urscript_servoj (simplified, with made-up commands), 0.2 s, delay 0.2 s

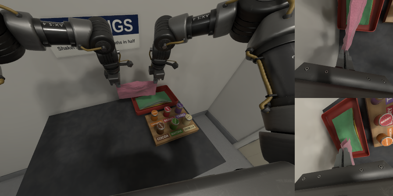R joints 123 13 -121 93 -62 15 77, 610 -134 209, 27 1 -96, -96 -3 -27, 3. L joints 118 9 -112 88 -71 12 81, 605 86 209, 28 1 -96, -96 -2 -28, 3. Torso joints 671. Base. Head -9 46. Camera 130 -12 568, 69 -10 -72, -15 -99 0
right: servoj([2.1389, 0.2346, -2.1123, 1.6251, -1.0791, 0.2598, 1.3514])
right: rq_move(249)
left: servoj([2.0546, 0.1493, -1.9492, 1.5425, -1.2347, 0.2107, 1.4103])
left: rq_move(249)
set_torso([0.671])
set_base([0.000, 0.000, 0.0000])
set_head([-0.1513, 0.8002])

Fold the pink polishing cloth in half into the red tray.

right: servoj([2.1440, 0.3423, -2.1821, 1.6157, -0.9987, 0.2033, 1.1790])
right: rq_move(255)
left: servoj([2.0680, -0.0104, -2.0044, 1.4285, -1.1916, 0.2026, 1.5227])
left: rq_move(254)
set_base([0.000, 0.000, -0.0002])
